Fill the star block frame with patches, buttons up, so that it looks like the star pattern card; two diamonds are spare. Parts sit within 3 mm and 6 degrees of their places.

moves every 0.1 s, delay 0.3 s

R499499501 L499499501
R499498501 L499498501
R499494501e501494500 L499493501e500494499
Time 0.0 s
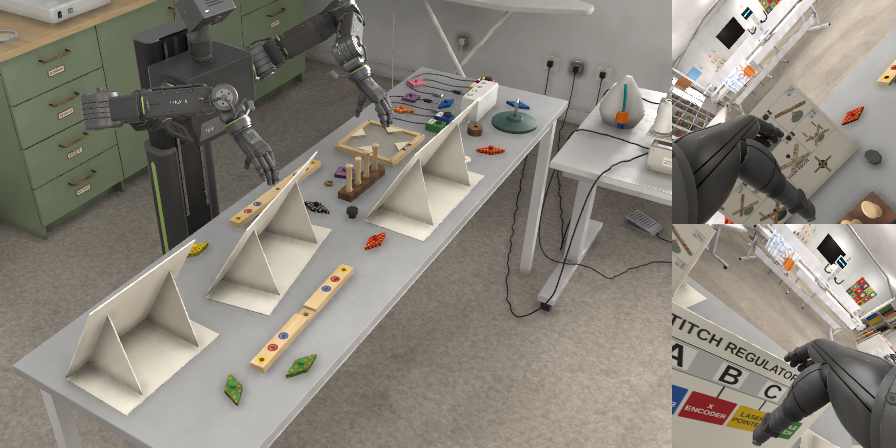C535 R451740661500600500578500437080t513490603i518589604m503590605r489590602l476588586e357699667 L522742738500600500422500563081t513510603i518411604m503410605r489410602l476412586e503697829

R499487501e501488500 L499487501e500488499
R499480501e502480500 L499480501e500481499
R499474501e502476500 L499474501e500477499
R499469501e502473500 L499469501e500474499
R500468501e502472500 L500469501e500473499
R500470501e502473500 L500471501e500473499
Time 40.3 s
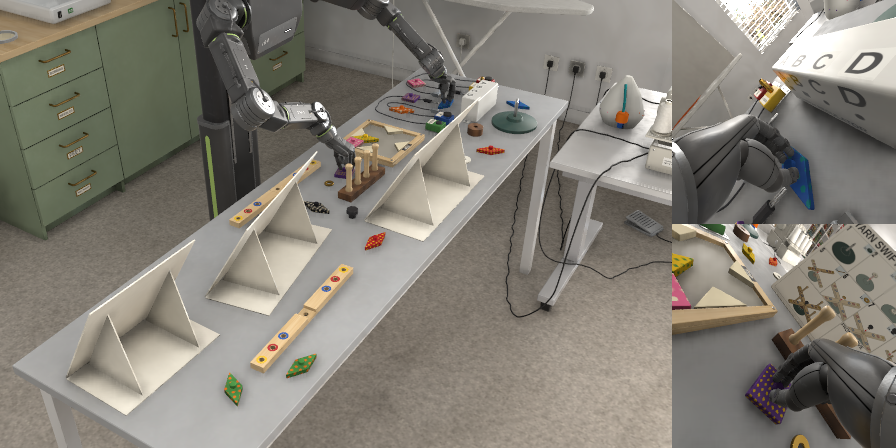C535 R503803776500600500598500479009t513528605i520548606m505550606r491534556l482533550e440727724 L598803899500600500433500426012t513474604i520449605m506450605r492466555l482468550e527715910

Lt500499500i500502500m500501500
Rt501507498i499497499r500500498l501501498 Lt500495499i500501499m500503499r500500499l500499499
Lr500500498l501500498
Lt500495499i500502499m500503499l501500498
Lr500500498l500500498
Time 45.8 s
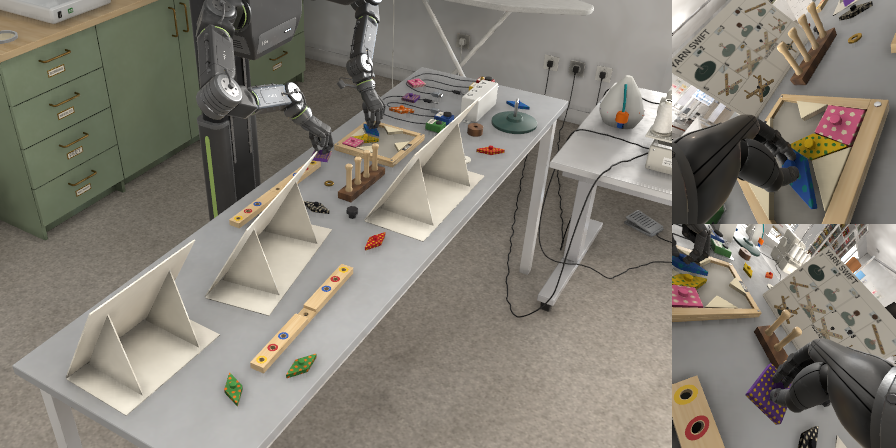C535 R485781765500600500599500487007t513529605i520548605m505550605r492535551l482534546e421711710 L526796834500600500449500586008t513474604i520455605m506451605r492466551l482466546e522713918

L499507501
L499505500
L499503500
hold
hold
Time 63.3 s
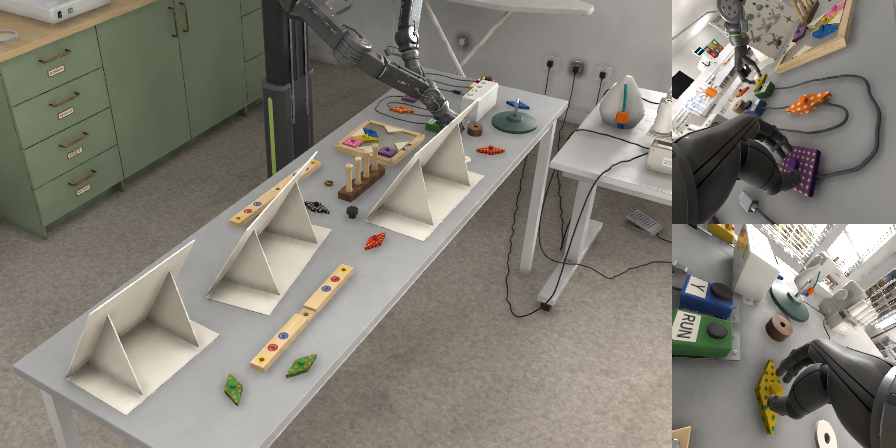C535 R592803825500600500596500530022t513523604i520558605m505557605r492534555l482533549e508719809 L566802914500600500470500595022t513477604i520442605m506443605r492466555l482467550e568712995

Rt500501500i500498500m500498500 Lt500499500i500504500m500502500r500500501l500500501
Rt500502501i500497501m500496501 Lt500498500i500504500m500504500
R499499500i500496500 Li500504500m500504500
Rt500504500i500495500m500495500 Lt500497500i500504500m500505500
Rt500505500i500495500m500494500 Li500504500m500504500
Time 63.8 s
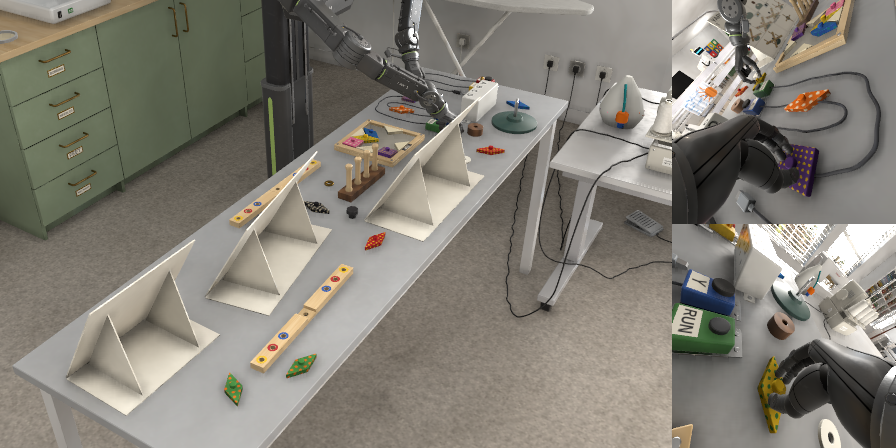C535 R592803825500600500596500529018t513524604i520555605m505555605r492534555l482533550e508719809 L566803914500600500470500595016t513475604i520445605m506446605r492466555l482467550e568713995

Rt500505500i500495500m500494500 Lt500497500i500504500m500505500
Rt499500500i500498500m500495500 Lt500502500i500504500m499500500
Rt500503499i500498499m500499499 Li500505500
Rt500507498i499497499m500498498r500500499l501500499 Lt500499500i500501500m500502500
Rr500500498l501500498 Lt500493499m500504499r500500498l500500499
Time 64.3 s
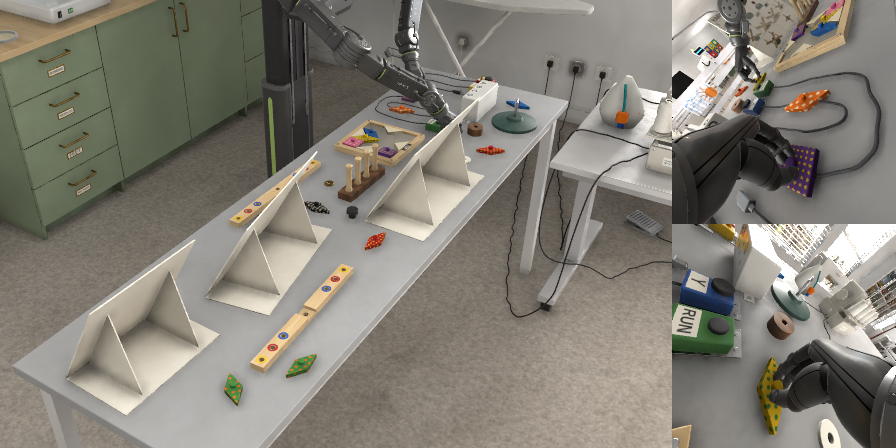C535 R592803825500600500596500529009t513528605i520550606m505548606r492534555l482533550e508719809 L566803914500600500470500595010t513473604i520450605m506451606r492466556l482467550e568713995

Rt501507498r500500497 Ll500500498
Rl500500498 Li500501499r500500497
Ri500496499m500497499r500500498 Li499503499l501500498
Lt500496499m500503499r500500498l501500498
Lr500499498
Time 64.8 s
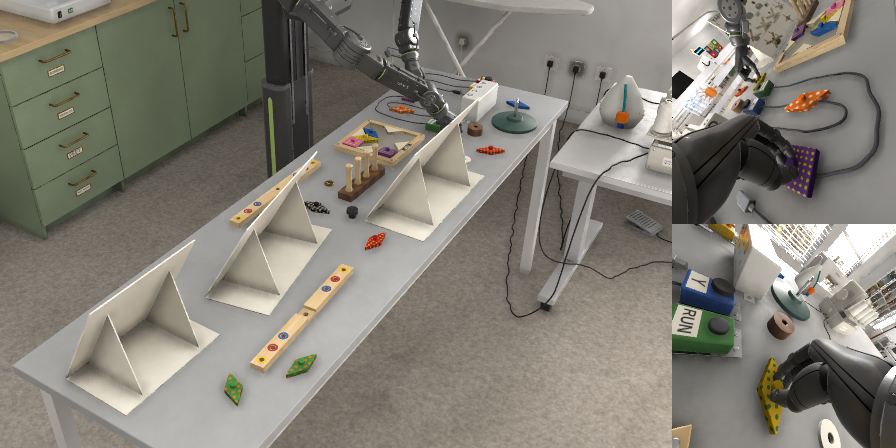C535 R592803825500600500596500529008t512528605i520550606m505548605r492534553l483533548e508719809 L566803914500600500470500595009t513473604i520451606m505452606r492466554l482467549e568713995

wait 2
R498487500e501488493 L498487500
R498476500500502500500 L497474497
R494468499500508500500 L491462486
R488468499500515501500 L482458472500501500500
R481471499501520501500e485479477 L474465457
